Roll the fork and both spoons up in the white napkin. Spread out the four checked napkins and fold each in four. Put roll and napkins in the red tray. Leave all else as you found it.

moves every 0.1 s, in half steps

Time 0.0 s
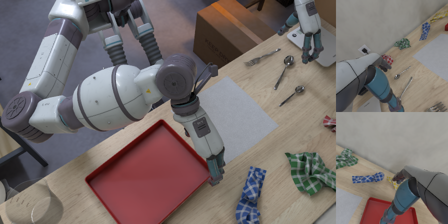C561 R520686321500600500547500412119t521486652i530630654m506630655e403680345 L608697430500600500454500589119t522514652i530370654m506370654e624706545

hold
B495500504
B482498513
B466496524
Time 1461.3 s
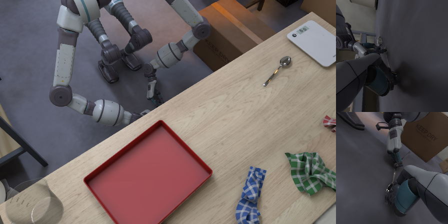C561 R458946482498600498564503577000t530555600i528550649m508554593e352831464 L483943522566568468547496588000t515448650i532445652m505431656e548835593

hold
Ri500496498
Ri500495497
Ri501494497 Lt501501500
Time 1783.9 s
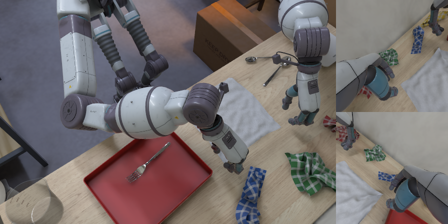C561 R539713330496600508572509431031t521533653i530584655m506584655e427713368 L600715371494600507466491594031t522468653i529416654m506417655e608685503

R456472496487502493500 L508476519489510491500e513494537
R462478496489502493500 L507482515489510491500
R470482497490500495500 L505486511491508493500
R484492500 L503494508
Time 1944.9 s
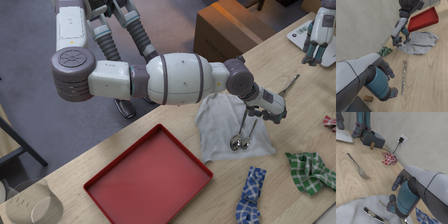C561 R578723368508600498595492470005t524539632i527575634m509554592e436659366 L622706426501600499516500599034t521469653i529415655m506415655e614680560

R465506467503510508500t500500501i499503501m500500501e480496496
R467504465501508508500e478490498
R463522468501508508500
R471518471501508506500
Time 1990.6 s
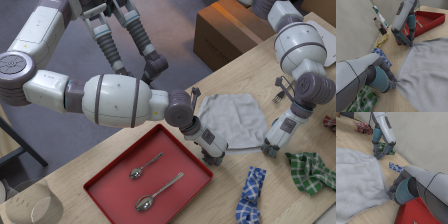C561 R531733339501600500582499442000t519554652i530561655m505561654e396661364 L582732347500600500556501583000t521450653i528432655m504442654e595690478

R498482498 L502484500
R498470500 L500472500
R498464500 L500464502
R500464500 L500464502
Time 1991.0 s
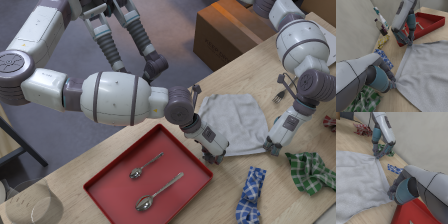C561 R531729339500600500582500442000t519554652i530562655m505561654e395660364 L582728347500600500556500583000t521450653i528432655m504442654e595687478

R500468500 L502468500
R500470500e498482504 L502472500
R500474500 L502476500e500484496
R500480500 L500482502e500486498
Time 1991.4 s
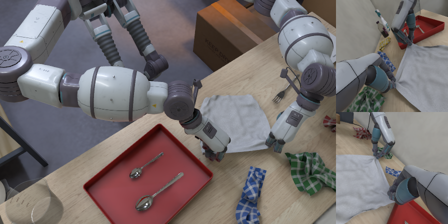C561 R531721339500600500582500442000t519554652i530562655m505561654e395656365 L583722347500600500556500583000t521450653i528432655m504442654e595685478

R500488500 L500486500e500488500
hold
hold
hold
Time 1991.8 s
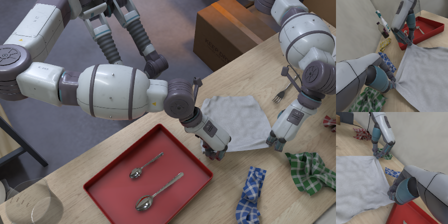C561 R531720339500600500582500442000t519554652i530562655m505561654e395656365 L583720347500600500556500583000t521450653i528432655m504442654e595683478

hold
hold
hold
hold
hold
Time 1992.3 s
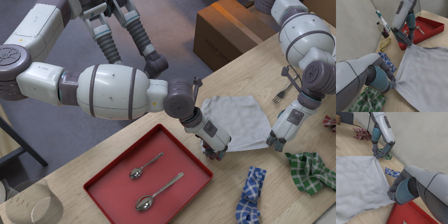C561 R531720339500600500582500442000t519554652i530562655m505561654e395656365 L583720347500600500556500583000t521450653i528432655m504442654e595683478

hold
hold
hold
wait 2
R500480502500496500500 L499480508500498500500
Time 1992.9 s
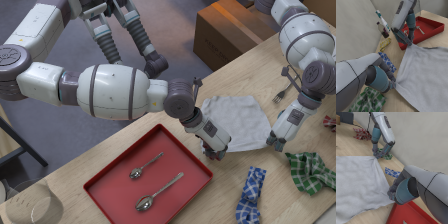C561 R531720339500600500582500442000t519554652i530562655m505561654e395656365 L583720347500600500556500583000t521450653i528432655m504442654e595683478

R499458506500494500500 L498458518500494500500
R499436512500492500500 L497434528500492500500
R498428518500490500500 L493426535500490500500
R496424518500488500500e493470507 L492422539500488500500e522458540
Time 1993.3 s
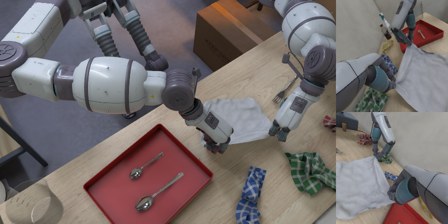C561 R531708341500600500585500447000t519554652i530561655m505561654e394653366 L582708353500600500551500586000t521450653i528432655m504442654e598678483

R496424518500488500500e495468510 L492426541500488500500e520458540
R496430522500488500500e495474508 L492430543500488500500e520462542
R496438524502488502500e495480506 L490438543500488502500e519470538
R494444526502488502500e495482506 L488442545502490502500e516472540
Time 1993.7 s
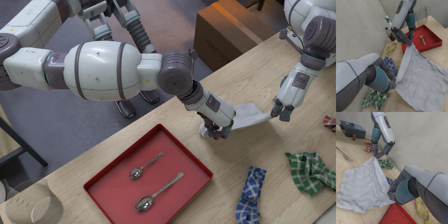C561 R530694345500600500589500455000t519554652i530561655m505561654e392647367 L580694362500600500543500590000t521450653i528432655m504442654e603671492

R493444528500488500500e493480507 L485442549502490502500e514470542
R491446533500488500500 L483446553500488500500
R489446535500488500500 L481446554500488500500
R486450537502488500500 L478452558502488500500
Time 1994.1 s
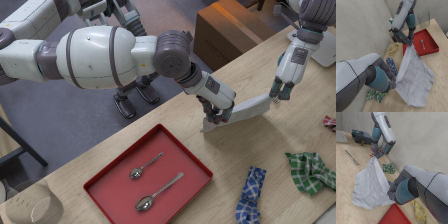C561 R528682352500600500593499463000t519554652i530561655m505561654e390643369 L577682372500600500536500593000t521450653i528432655m504442654e606665501

R486454537502488500500 L478454558502490500500
R486460539502488502500e496498502 L477458556500490502500e512476547
R484462541500490502500e490508499 L474462558500490502500
R480466546500490500500 L470464563502488500500
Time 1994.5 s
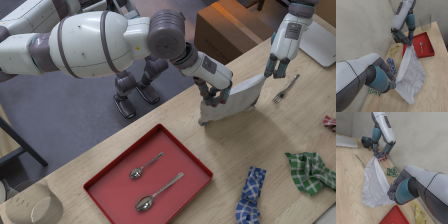C561 R525673360500600500596500471000t519554652i530561655m505561654e389643369 L572673385500600500528500596000t521449653i528432655m504442654e609660512

R475466550500490500500 L465464569502488500500
R471466555502488500500 L461466573500490502500t504466484
R470468559502488502500e484502502 L461468575500490502500e507480555
R473472556502490502500e486512499 L461470573502490500500
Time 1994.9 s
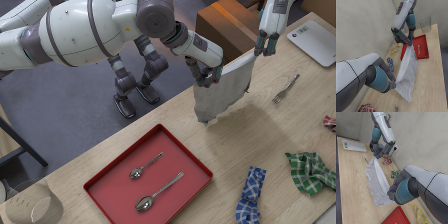C561 R519666372500600500598499479000t519554652i530561655m505561654e384643370 L564666400500600499520501598000t521449653i528432655m504442654e611657523

R473478552502490500500 L464474567502492500500
R476484542502492500500 L469482553502494502500
R483488531 L476488538502494502500
R492492517500498502500 L488494521
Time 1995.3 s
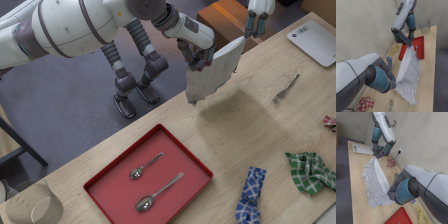C561 R515662381501600500599499484000t519554652i530561655m505561654e381644370 L558662412500600499514500599000t521449653i528432655m504442654e611654530

R497498506 L497498508
hold
R500502498502500500500
hold
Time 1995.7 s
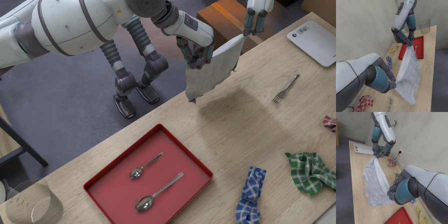C561 R514662382500600500599500484000t519554652i530561655m505561654e381644370 L557662413500600500514500599000t521449653i528432655m504442654e611654531

hold
hold
hold
hold
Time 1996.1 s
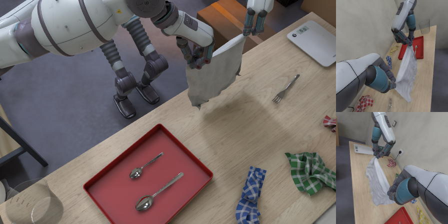C561 R514662382500600500599500484000t519554652i530561655m505561654e381644370 L557662413500600500514500599000t521449653i528432655m504442654e611654531

hold
hold
hold
hold
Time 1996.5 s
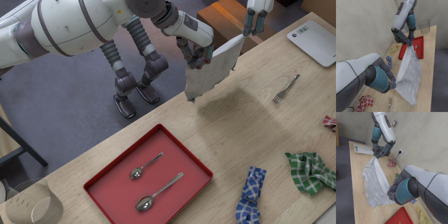C561 R514662382500600500599500484000t519554652i530561655m505561654e381644370 L557662413500600500514500599000t521449653i528432655m504442654e611654531

hold
hold
hold
hold
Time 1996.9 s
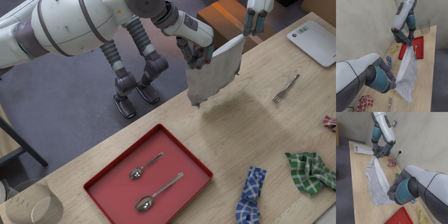C561 R514662382500600500599500484000t519554652i530561655m505561654e381644370 L557662413500600500514500599000t521449653i528432655m504442654e611654531

hold
hold
hold
hold
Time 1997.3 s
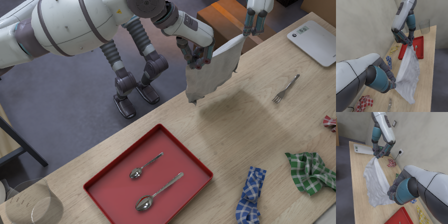C561 R514662382500600500599500484000t519554652i530561655m505561654e381644370 L557662413500600500514500599000t521449653i528432655m504442654e611654531

hold
hold
hold
hold
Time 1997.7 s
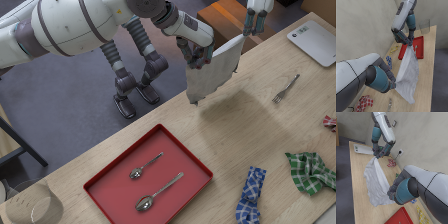C561 R514662382500600500599500484000t519554652i530561655m505561654e381644370 L557662413500600500514500599000t521449653i528432655m504442654e611654531

hold
hold
R479502526 L479502528
R459506556 L459506556e503498536
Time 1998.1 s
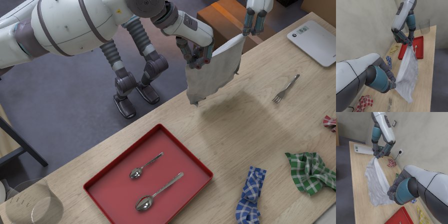C561 R513662383500600501599500484000t519554652i530561655m505561654e380644371 L556662414500600500514500599000t521449653i528432655m504442654e612654532

R440510581e457522506 L442510581e505498553
R434512586e457526506 L435512588e503498555
R443522575e459518508 L443520577e503504549
R456528558 L456528558e502506540
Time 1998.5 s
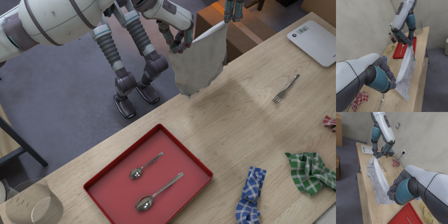C561 R501665400501600499599499484000t519554652i530561655m505561654e371648372 L544665431501600499514501599000t521449653i528432655m504442654e612654543

R470546541 L472546542
R479566530 L481566528
R484586521e474532502 L484584521
R487598515e476536502 L489598515
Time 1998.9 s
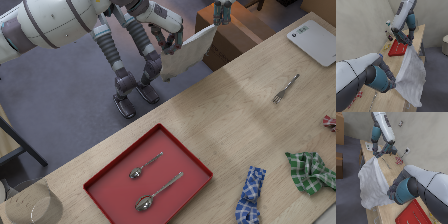C561 R496678407500600500599500484000t519554652i530561655m505561654e365653373 L539678438500600500514500599000t521449653i528432655m504442654e613659549

R491600511e482538500 L491602511
R495598508e484540498 L495600508
R500594502e490540497 L500594502
R500592498502500502500e494540495 L502592498502500502500
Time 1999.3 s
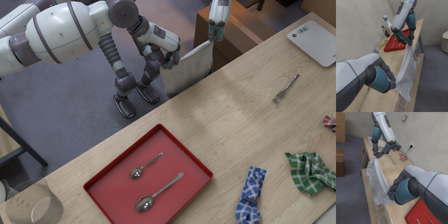C561 R494696409500600500599500484000t519554652i530561655m505561654e362661373 L538696440500600500514500599000t521449653i528432655m504442654e614668553

R502586496504500502500e498534496 L502588496504500502500
R502584496506498503500 L504584496506500505500
R505574494506498503500 L505574494506500505500
R505566492506500505500 L507566493506500505500e502522502
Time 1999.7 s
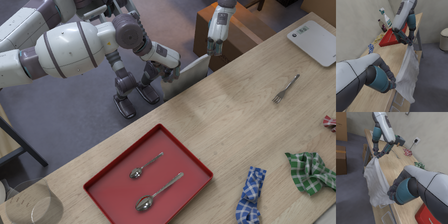C561 R495716408497600504599503485000t519554652i530561655m505561654e362669372 L538716439497600504514496599000t521449653i528432655m504442654e614676554

R509552487506500505500 L509554489506500505500
R514542481508500505500 L514542481506500505500
R523534470508500505500 L521534470506500505500
R528530462506500505500 L528530462506500505500
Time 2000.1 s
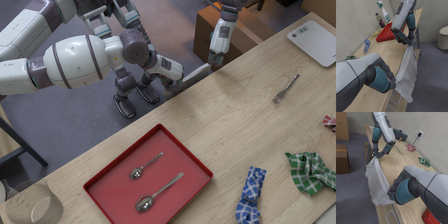C561 R498726404494599509599508485000t519554652i530561655m505562654e365673370 L541726436494599509514492599000t521449653i528432655m504442654e615679551

R530522459504500502500e525506490 L532522459506500503500
R530514459504502502500e525500490 L532514461504500502500e500504476
R530506459e523498492 L530506461
R532502461 L530502459
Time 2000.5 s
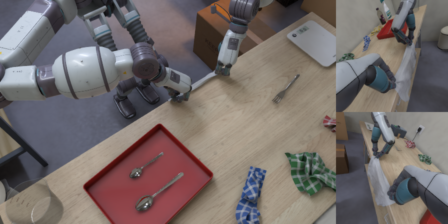C561 R504729396492599512598510485000t519554652i530561655m505562654e371673368 L547729427491599512515489598000t521449653i528432655m504442654e615680545

R532504459 L530506459
R533502453 L534502455
R535502453 L535500453
R532502457 L532502455
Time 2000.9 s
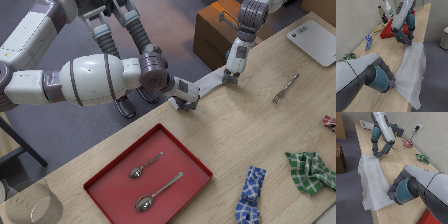C561 R511730386491599512598510485000t519554652i530561655m505562654e376674366 L554730418491599512515489598000t521449653i528432655m504442654e615682539

R532500459e527496492 L532502457e499498472
R530500461e525494494 L530502461e499496472
R528500462 L527500464e498498476
R523502468 L523500468e498500478
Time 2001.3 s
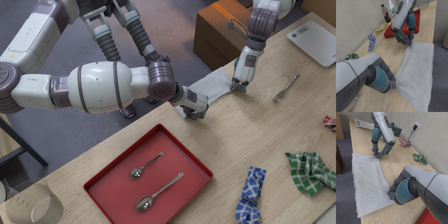C561 R517730378491599512598510485000t519554652i530561655m505562654e382674365 L560730409491599512515489598000t521449653i528432655m504442654e614682534

R519500474 L519500474
R514500479 L514500481
L509498489
R502500498
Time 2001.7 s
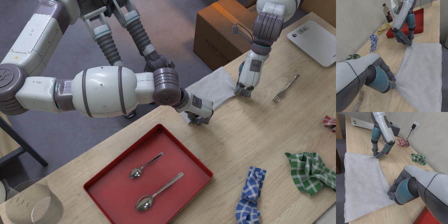C561 R520730374492599512598510485000t519554652i530561655m505562654e385675364 L563730405492599512515490598000t521449653i528432655m504442654e614682531

R500500500 L500500500
R500500500
hold
R502500498
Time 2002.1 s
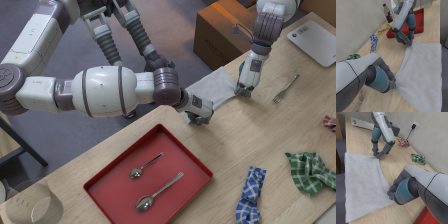C561 R520730374492599512598510485000t519554652i530561655m505562654e385675364 L563730405492599512515490598000t521449653i528432655m504442654e614682531

R507500493 L505500492
R511500485 L512500483
R516502475 L518500476
R521502470 L523502472
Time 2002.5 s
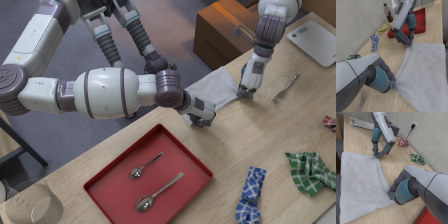C561 R522730371492599512598510485000t519554652i530561655m505562654e387675364 L565730402492599512515490598000t521449653i528432655m504442654e614682528

R525502466e524498496 L525502466
R530500463e526494496 L528502462
R532500459 L530502459
R532502457 L532504457
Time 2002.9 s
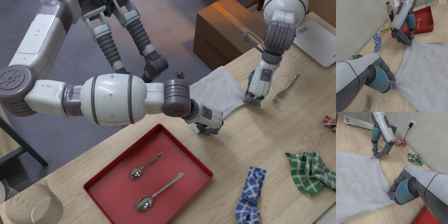C561 R528730363492599512598510485000t519554652i530561655m505562654e393675363 L571730394491599512515490598000t521449653i528432655m504442654e613682523

R534502455 L534502455
R535502453 L535502453e493498463
R535502453e536500497 L533502453
R535502453e538498498 L535500453
